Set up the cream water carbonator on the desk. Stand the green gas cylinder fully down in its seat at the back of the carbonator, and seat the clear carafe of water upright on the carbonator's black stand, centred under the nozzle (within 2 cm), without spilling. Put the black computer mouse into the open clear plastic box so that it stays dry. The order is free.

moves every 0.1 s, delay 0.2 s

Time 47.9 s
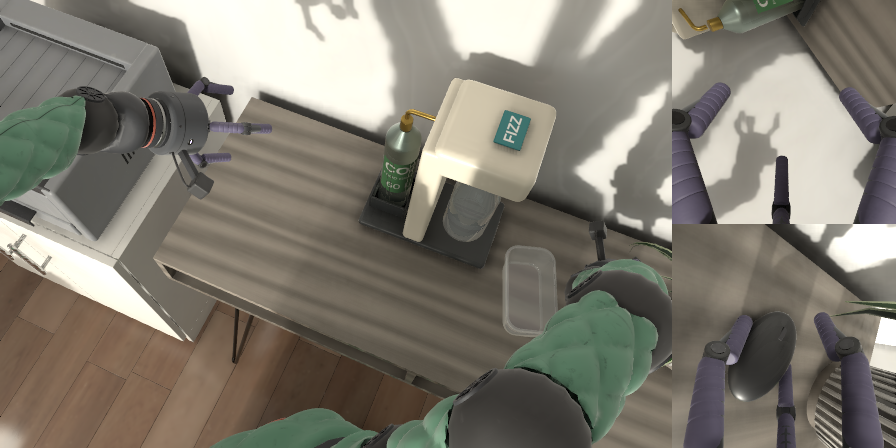C565 R633763348556573539560432542065e570642292 L468688380565564541456576452102e413601282

R476464482
R472461477499502501500
R471461473496504501500
R475466469493508503500
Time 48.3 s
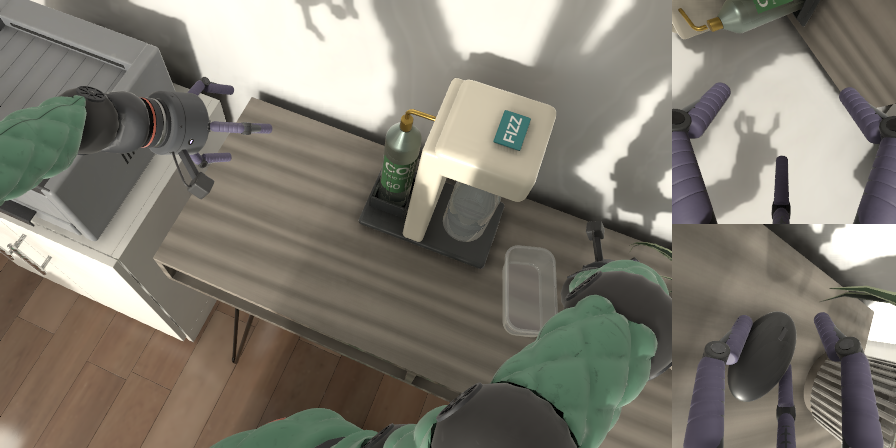C565 R628756345556573539560432542065e567635289 L468688380565564541456576452102e413601282

R480472468489512505500
R484478470487515508500
R484483475486516510500
R480487483486514514500
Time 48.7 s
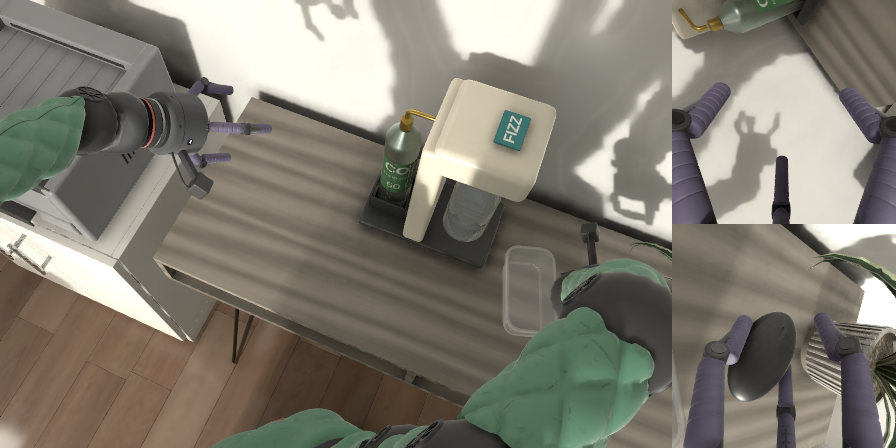C565 R620746337557576531564435541065e562622285 L468688380565564541456576452102e413601283

R475490491488512518500
R471492500491509521500
R469494507493507522500
R467496513495505523500
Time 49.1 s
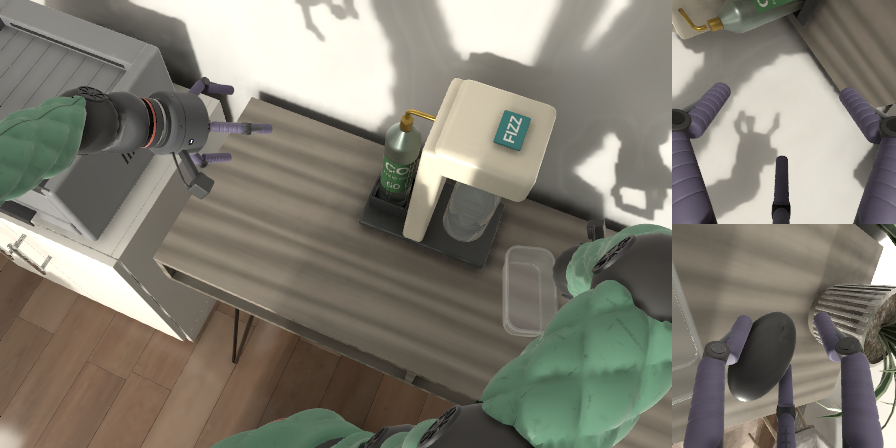C565 R615741331550586511578450539065e565611289 L468688380565564541456576452102e413601283

R466497517496504524500
R466498520498504524500
R467498521499503524500
R470498520500502521500
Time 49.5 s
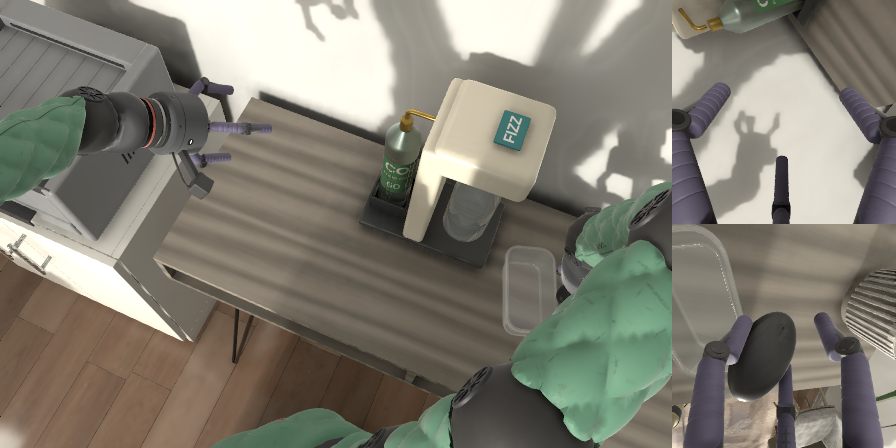C565 R606740333529596502589473536065e571604296 L468688380565564541456576452102e413601282

R475498516500501518500
R482498512501501512500
hold
hold
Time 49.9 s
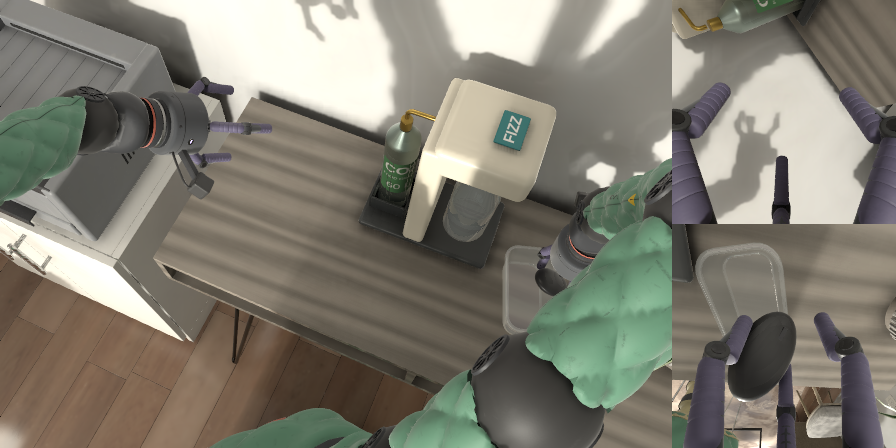C565 R596740339506600500594494534065e573603300 L468688380565564541456576452102e413601282

hold
R500498499500500501500
hold
hold
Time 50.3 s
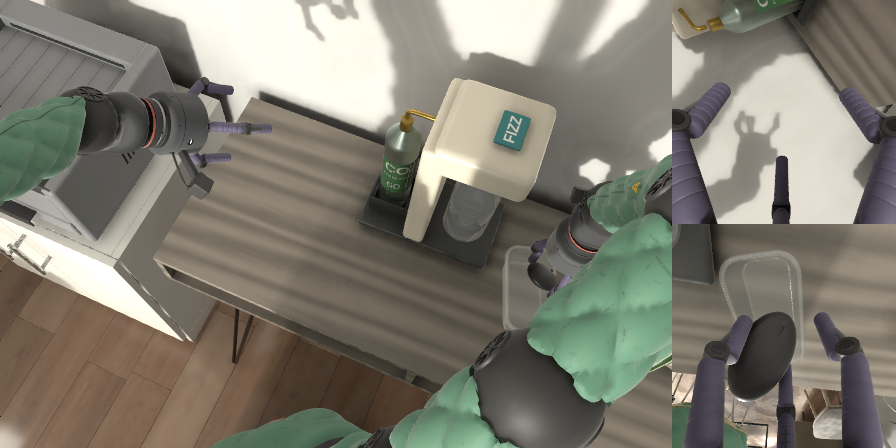C565 R594740341500600500594499533065e574603301 L468688380565564541456576452102e413601282

hold
R499498499
hold
hold
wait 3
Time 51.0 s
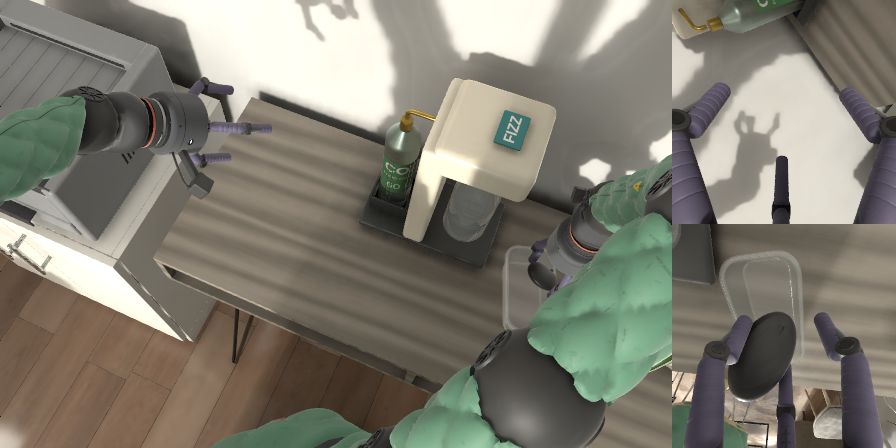C565 R594740341500600500594500533065e574603301 L468688380565564541456576452102e413601282

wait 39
R501506499499499502500
R502514499498498504500
R501522499498498505500
R500527499
R499528499
R498529498
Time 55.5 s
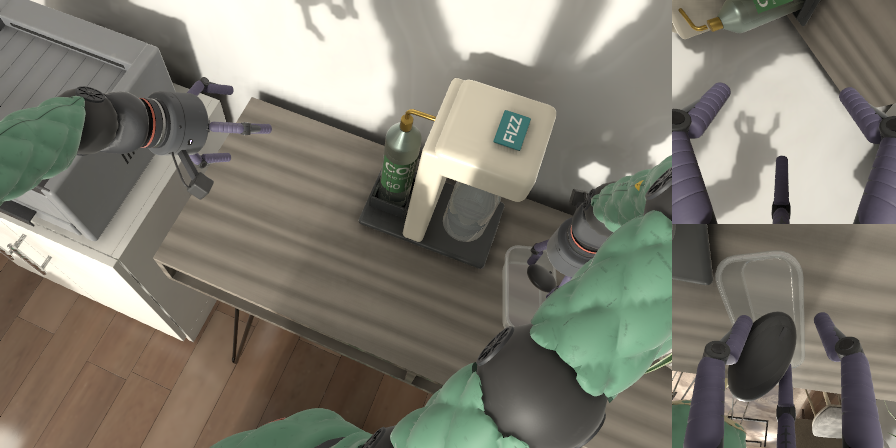C565 R594744341497600498594504534065e576607303 L468688380565564541456576452102e413601282

R498527498
R498524498
R499519498
R499515498500500500522
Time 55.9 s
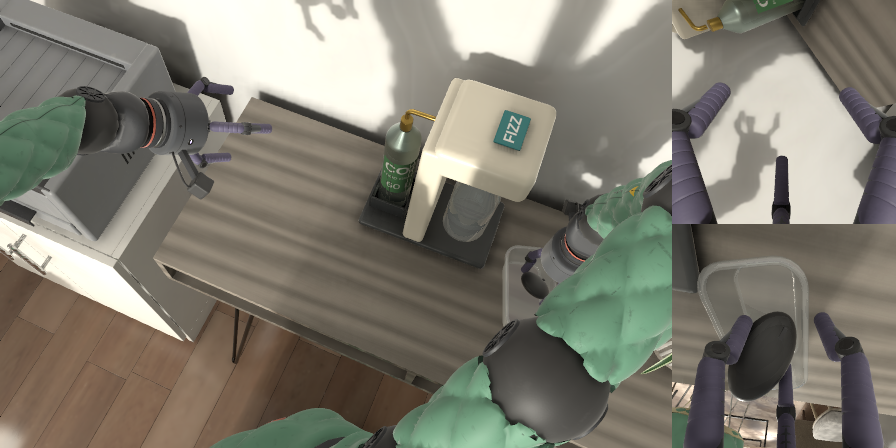C565 R594753341495600498594506535065e580614307 L468688380565564541456576452102e413601282

hold
hold
R499500499
hold
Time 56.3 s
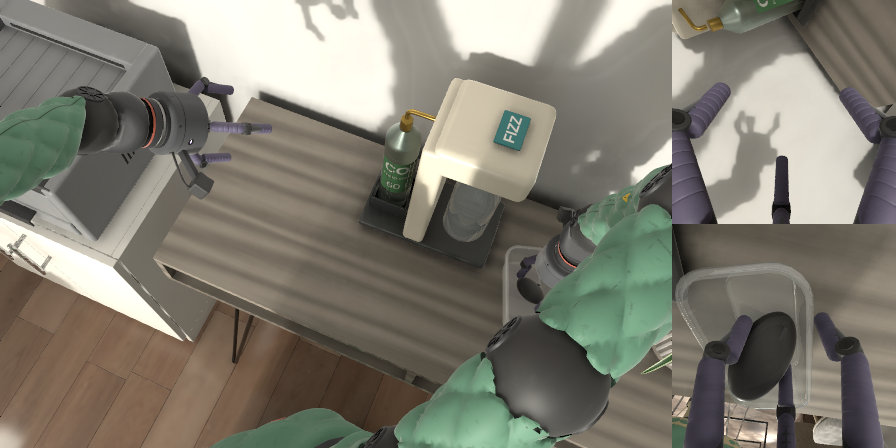C565 R594759341495600498594506535066e581618309 L468688380565564541456576452102e413601282

hold
hold
hold
hold
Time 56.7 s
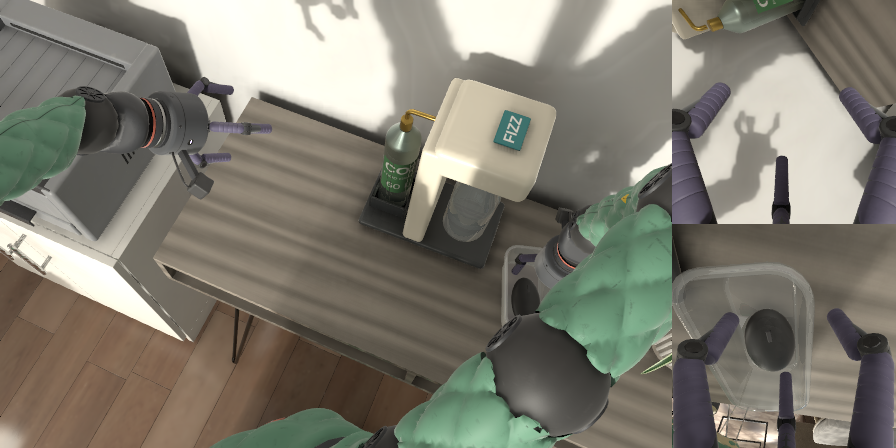C565 R594759341495600498594506535087e581619309 L468688380565564541456576452102e413601282

R500489499
R501480499
R501469500
R501463499
R501458499501500498500
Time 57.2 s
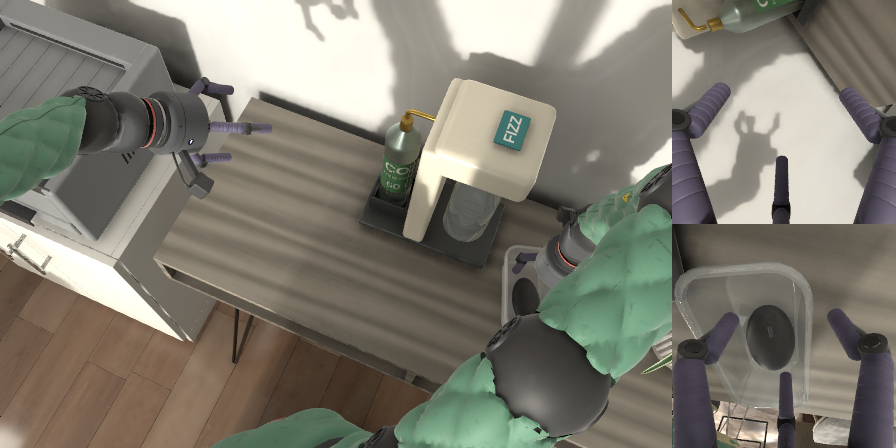C565 R594757341495600498594505535087e581617308 L468688380565564541456576452102e413601282

R500455498500500496507
R498453497501500491500
R496453494500500486513
R495455492500500482500
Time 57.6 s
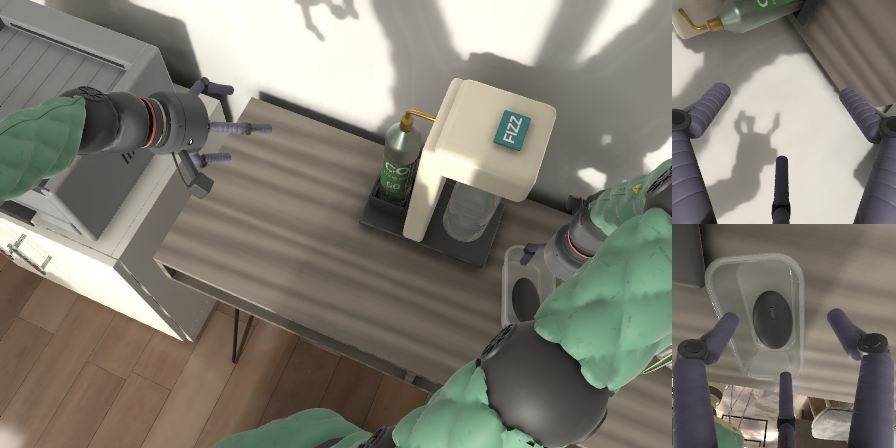C565 R594746341497600498594504535087e577608304 L468688380565564541456576452102e413601282

R494458492500500480515
R495465493500500482500
R496473495501500486500
R498482496500500491500
